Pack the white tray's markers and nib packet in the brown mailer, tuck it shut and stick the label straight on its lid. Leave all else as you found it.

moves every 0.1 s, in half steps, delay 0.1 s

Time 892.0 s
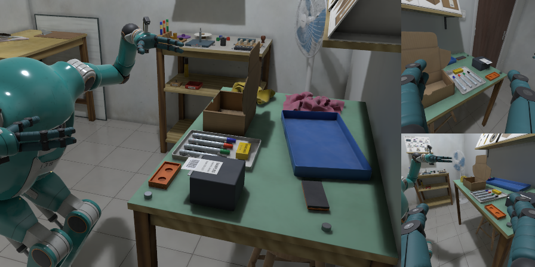C526 R414593445564508576577497436126t500425646i512574647m488574647e349657407 L466576567556508418418497444126t500575645i512426647m488426647e409625662

hold
B500501500
B500504500
B501508500
B501512500
B502516500
B502520500
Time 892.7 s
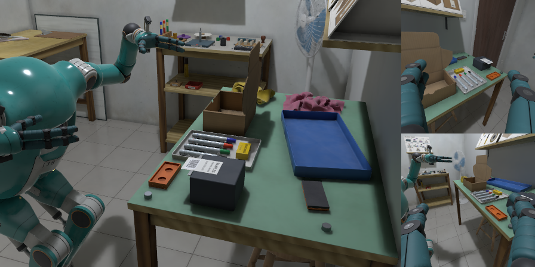C526 R415593447564508576577497436126t500425646i512574647m488574647e350657410 L467576570556508418418497444126t500575645i512426647m488426647e410625665

B502523500
B502526500
B503529500
B503532500
B503534501
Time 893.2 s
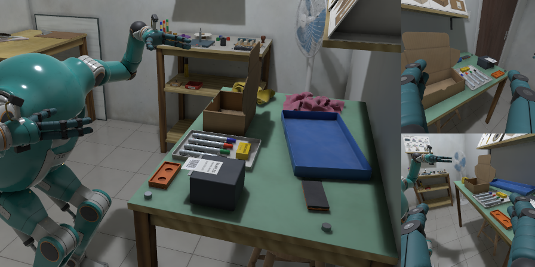C526 R420592460564508576577497436126t500425646i512574647m488574647e356657423 L472576582556508418418497444126t500575645i512426647m488426647e415625677

B504535501
B504536500
B504537500
B503538500
B503538500
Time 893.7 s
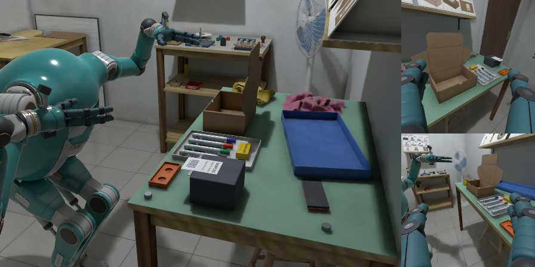C526 R428593478564508576577497436126t500425646i512574647m488574647e364657440 L480576601556508418418497443126t500575645i512426647m488426647e423625695

B504537500
B504536500
B503535500
B503533500
B503531501
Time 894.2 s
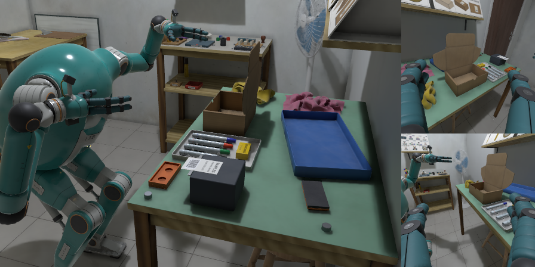C526 R436593497564508576577497436126t500425646i512574647m488574647e372657459 L488576619556508418418497443126t500575645i512426647m488426647e431625714

B503529501
B503525500
B502522500
B501519500
B501516500
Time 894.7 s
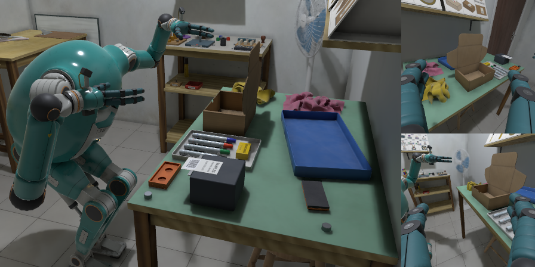C526 R443593512564508576577497436126t500425646i512574647m488574647e379657475 L495576635556508418418497443126t500575645i512426647m488426647e437625730

B501512500
B501507500
B501503500
hold
hold
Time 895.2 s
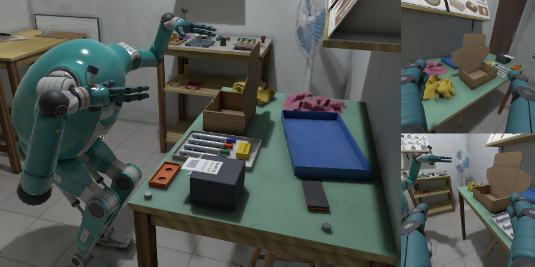C526 R445592516564508576577497436126t500425646i512574647m488574647e380657478 L496576639556508418418497443126t500575645i512426647m488426647e439625733

hold
R524516493494510499500t500501500i500499500m500499500 L522510486496514501500t500498500i500502500m500502500
R549530487491520497500t500510500i500490500m500490500 L543520471491528504500t500490500i500510500m500510500
R558536486489522498500t500512500i500488500m500488500 L553524467488534503500t500488500i500512500m500512500
R556536487489524498500t500511500i500489500m500489500 L550524467488534503500t500489500i500511500m500511500
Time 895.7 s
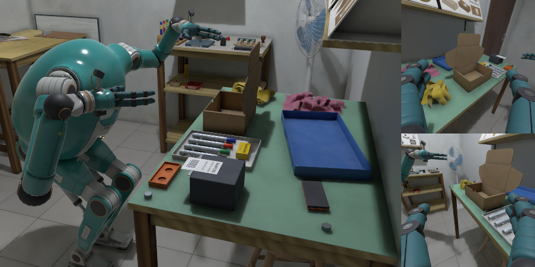C526 R452597514571510570570492429121t500430646i512568647m488568647e380658479 L502579634544505410411493456121t500569646i512432647m488432647e442626732

R555536485489524498500t500508499i500490499m500490499 L550524467489534502500t500492500i500511500m500511500
R555534485490524499500t500507500i500489500m500489500e502512511 L552524466492534503500t500493500i500511500m500511500
R552532485489524502500t500506500i500489500m500489500e506506506 L554526462493534504500t500494500i500511500m500511500
R549528484488524503500t500506500i500488500m500488500 L557526460499532506500t500494500i500511500m500511500
R547522484489524505500t500507500i500489500m500489500 L557524460512528504500t500494500i500511500m500511500
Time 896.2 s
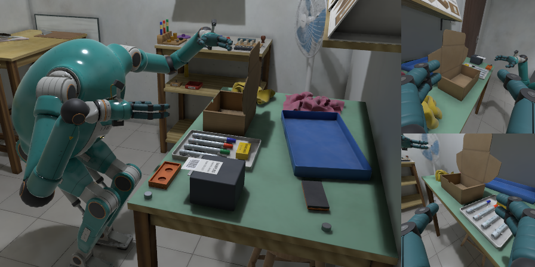C526 R468607509585517549552483416089t500444646i512550647m488550647e380660481 L518586624510498400401486491089t500556646i512450647m488450647e465632719

R542518484491522508500t500507500i500489500m500489500 L553522460523522502500t500493500i500511500m500511500
R539514484491522511500t500508500i500488500m500488500 L542516470530512502500t500492500i500512500m500512500
R538512485492522513500t500509500i500488500m500488500 L532508479534504501500t500491500i500512500m500512500
R534508487493522514500t500509500i500488500m500488500 L523504485538498499500t500491500i500512500m500512500
R532506486494520516500t500509500i500488500m500488500 L518504488537494497500t500491500i500512500m500512500
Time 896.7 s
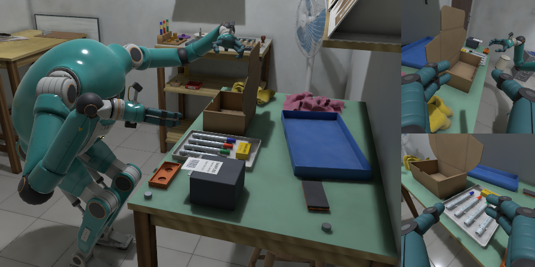C526 R479611505591528531537481409064t500454646i512535647m488535647e382655477 L528590616498522402401486499064t500546646i512465647m488465647e477619712

R527502487494518516500t500509500i500489500m500489500 L513502491534492497500t500491500i500507500m500507500
R526500485494518516500t500512500i500494500m500494500 L512500492534492497500t500489500i500506500m500506500
R524500486495518518500t500512500i500496500m500496500 L510500493536492496500t500488500i500504500m500504500
R524500486495518518500t500512500 L510500493536492496500t500487500
R523498485495518518500t500503499i500496499m500496499 L511500491536490496500t500494498i500507498m500507498
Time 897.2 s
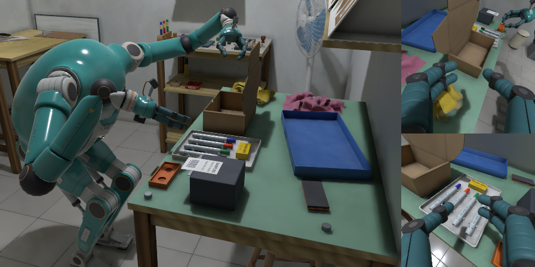C526 R486612500589544513524481405037t500470646i512523647m488523647e389642469 L531591615506553415401491488039t500531646i512475647m488475647e483603708

R522498486495518518500t500510496i500491497m500491497 L511500491534492497500t500496500i500501500m500501500
R523500487495518518500t500504499i500498499m500498499 L511500491534492497500t500498500
R523502487495518518500t500509498i500496499m500496499 L509502492534492497500
R524506486496518519500t500499502i500505502m500505502 L506500494522494497500i500499500m500499500
R524508486495518518500
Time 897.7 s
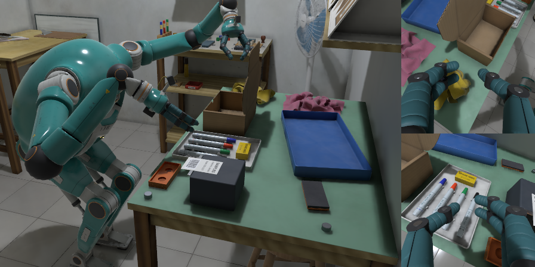C526 R493612496581559496511479403022t500479644i512518645m488518645e398626464 L534592613513576436402500479030t500525646i512477647m488477647e491594697

R524514486495518518500i500504501m500504501
R524520489494516516500
R521530491494512513500 L500500500
R516538495496510508500
R514542496496508505500
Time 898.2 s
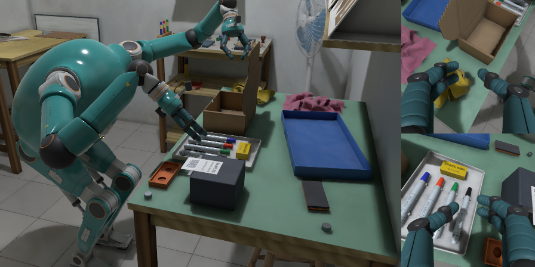C526 R499619492570570482500475403028t500477646i512522647m488522647e408618465 L535592613514577437402500478030t500524646i512477647m488477647e491593696

R511538498498506504500
R506522498
R502508499
hold
hold
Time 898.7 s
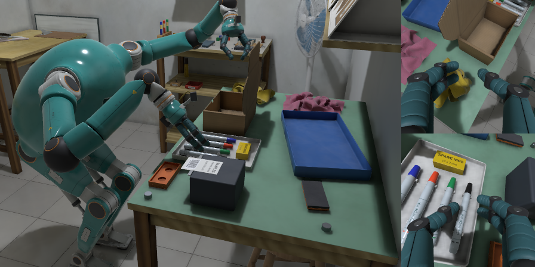C526 R501625492567571479497474403029t500477646i512522647m488522647e410621466 L535592613514577437402500478030t500524646i512477647m488477647e491593696

R501522504t500504500i500496500m500496500
R499542506t500505500i500495500m500495500
R498542504t500505500
R499528503t500505500i500495500m500495500
R501516502t500505500i500495500m500495500
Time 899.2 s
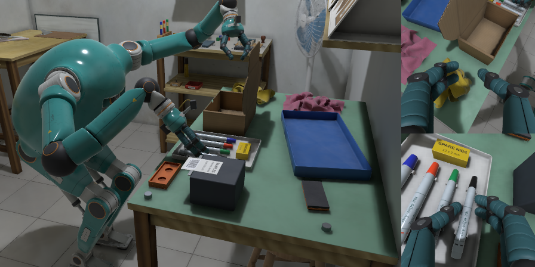C526 R500632493568570479497474403018t500482645i512517647m488516646e407625466 L534592613514577437402500478030t500524646i512477647m488477647e491593696

R499510498498500501500t500505500i500495500m500496500
R501508497t500504500i500495500m500498500
Rt500499500i500499500
Rt500501499i500499499m500497499
R501504497
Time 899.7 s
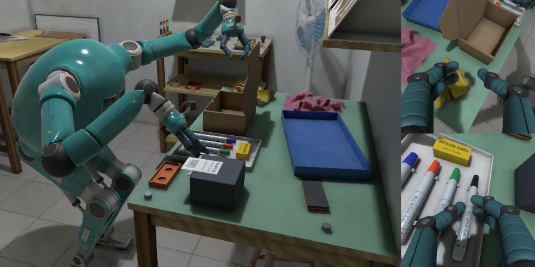C526 R500633493568570478497473404009t500487645i512512647m488514647e407625466 L534592613514577437402500478030t500524646i512477647m488477647e491593696

R502502499t500503499i500498499m500496499
hold
R500502500
hold
R500500500
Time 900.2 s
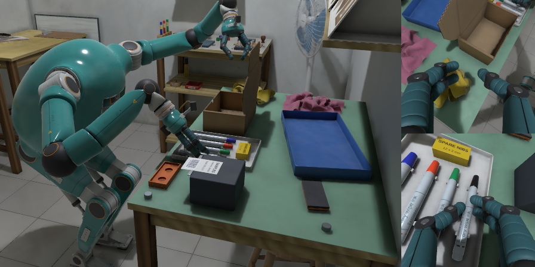C526 R500633493568570478497473404008t500487645i512511646m488514646e408625466 L534592613514577437402500478030t500524646i512477647m488477647e491593696

R500492500
R500480500t500502500m500497499
R498458501500496500500
R497442502497488499500
R493444507493478497500
